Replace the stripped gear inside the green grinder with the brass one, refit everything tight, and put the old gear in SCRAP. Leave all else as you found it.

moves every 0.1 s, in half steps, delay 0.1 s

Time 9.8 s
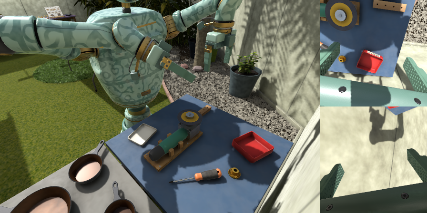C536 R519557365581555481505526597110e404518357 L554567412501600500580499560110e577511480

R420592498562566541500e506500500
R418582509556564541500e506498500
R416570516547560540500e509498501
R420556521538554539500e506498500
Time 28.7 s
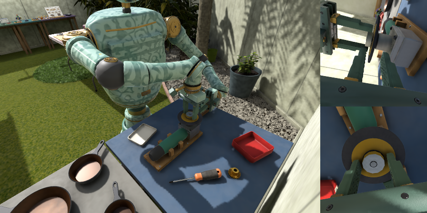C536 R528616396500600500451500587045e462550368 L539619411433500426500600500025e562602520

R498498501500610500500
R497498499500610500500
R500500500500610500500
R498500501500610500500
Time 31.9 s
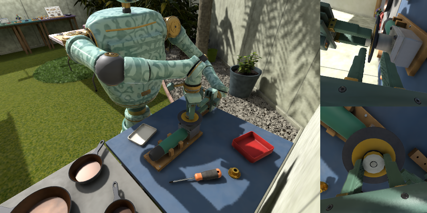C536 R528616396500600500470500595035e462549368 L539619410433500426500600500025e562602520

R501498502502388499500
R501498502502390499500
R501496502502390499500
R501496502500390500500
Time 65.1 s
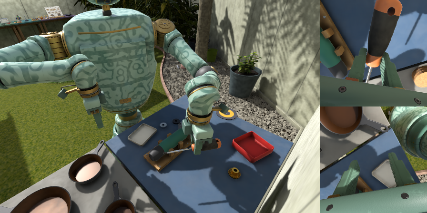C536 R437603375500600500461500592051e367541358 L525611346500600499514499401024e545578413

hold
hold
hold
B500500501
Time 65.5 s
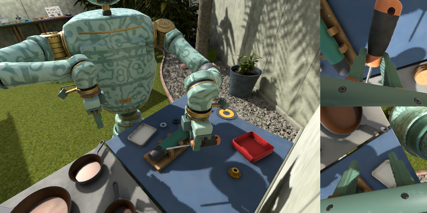C536 R437604375500600500461500592051e367541358 L524609347500600500514500401024e547575412

B499503509
B497509525
B494515542
B492520555
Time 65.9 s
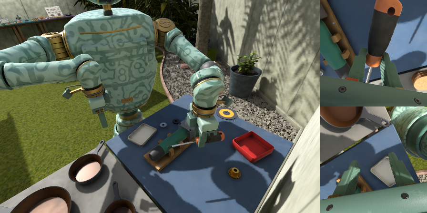C536 R443604376501600500456500590051e372541356 L532609353501600500519500402024e550575417

B491522562
B491523564
B492521561
B493518552
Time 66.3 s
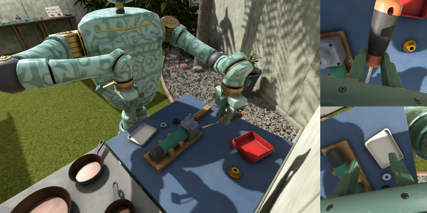C536 R469604386500600500440500580051e401541353 L560609380500600500537500407024e565575445

B495514539
L496498500 B497508523
hold
hold
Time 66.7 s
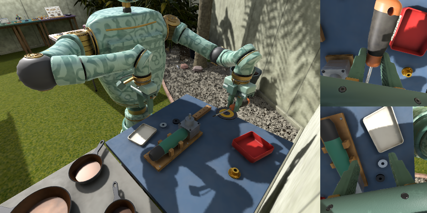C536 R481603393500600500432500573051e420541353 L573609396500600500547500412024e571576465

hold
hold
hold
L492498507503474497500
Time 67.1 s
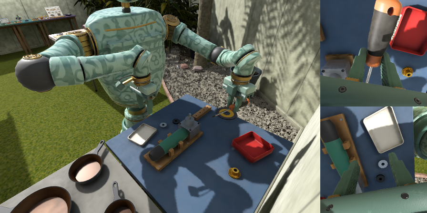C536 R481604393500600500432500574051e420541353 L572609396500600500546500411024e571575464

L483496511507446491500
L477494517511424490500
L472492521515408490500
L469492524518400491500e509442484
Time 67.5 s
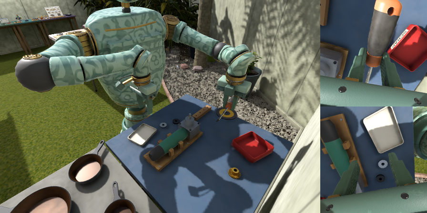C536 R480604393500600500432500574051e420541353 L568608398505600507580500441024e574570465

R503498501501502497500 L464492524521396494500e504444482
R525488510507512485500 L462492523522398501500e503448484
R554478520513522467505 L462490523522398502500e504456492
R579466530521532452500 L461490521522398507500
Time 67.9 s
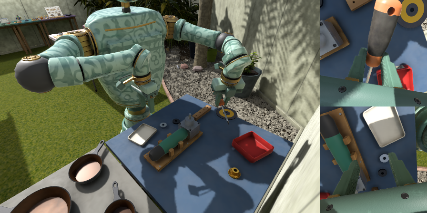C536 R485602394509600503437503578052e420542353 L561607403496597524599500514024e575558461

R596458535527540441500 L460490519519398510500
R602452535528542436500 L459490515516400513500
R602450535528542436500 L458490513513400517500
R597454532527538441500 L459490511510398520500
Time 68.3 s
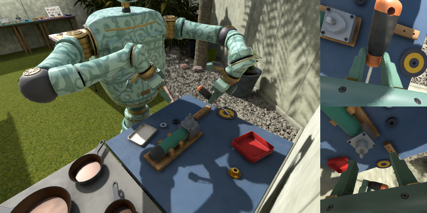C536 R505593401552585512466508594056e418550353 L552605407469592524560500580024e578552465

R589462527523534447500 L462490508506402521500e530516574
R578480520517526460500 L470490505503422518500
R568498515511516472500 L479492501500444513500
R557514509505508485500 L489496500498472507500
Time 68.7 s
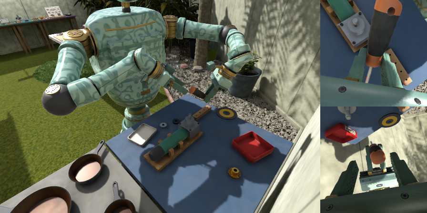C536 R524587406579561508489501599056e424564356 L545604409449586500499500600024e584554479

R549526505 L496498500499492503500
R547532506 L498498501
R545532507
R536524504
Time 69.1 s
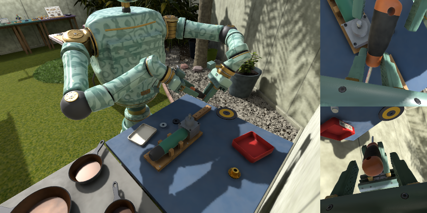C536 R535593407581558508491500600056e432572360 L544603409448585496491500600024e585554482

R522516502
R511508502
hold
hold
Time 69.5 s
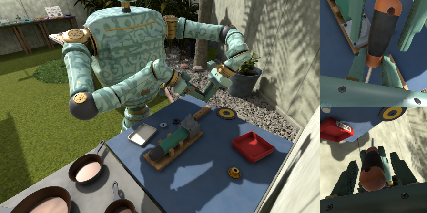C536 R540596408581558507491500600056e436574362 L544603409448585496492500600024e585554482

hold
R500502500
R502504499
R506506500500502500500
R509508501
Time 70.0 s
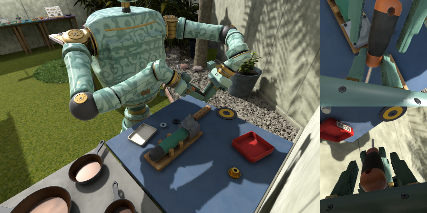C536 R540597408581558507491500600056e436575362 L544603409448585496492500600024e585554482

R509508501498500501500
R504506500498500501500
hold
R500500500
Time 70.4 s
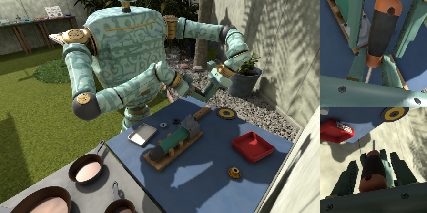C536 R542599408581558506492501600056e438576363 L544603409448585496492500600024e585554482

R500498500500500500460
R500498500500500500460
R498500501500500500460
R498500501500500500469
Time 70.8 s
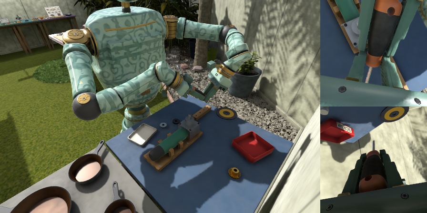C536 R542599407581558506492500600031e438576363 L544603409448585495492500600024e585554482

hold
hold
L500498500500500500518
hold
hold
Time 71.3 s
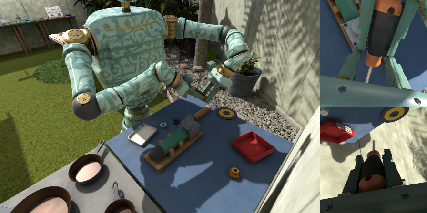C536 R542599407581558506492500600031e438576363 L544603409448585496491500600042e585554482

hold
L501494502
L505488502
R494494500 L514476503
R485488499 L524464506499502498500
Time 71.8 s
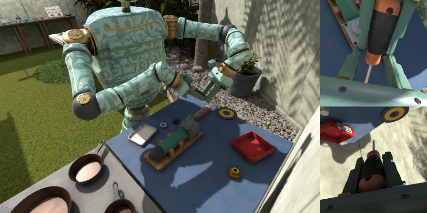C536 R542599407581558506492500600031e438576363 L545602409448585496492500600042e585553482

R475480503500506504500 L531466520499514492474
R470472505500516511500 L537480542500528483500
R474466512501530521500 L542500561498544473500
R490466519502546533500e595434520 L546516579496558465500
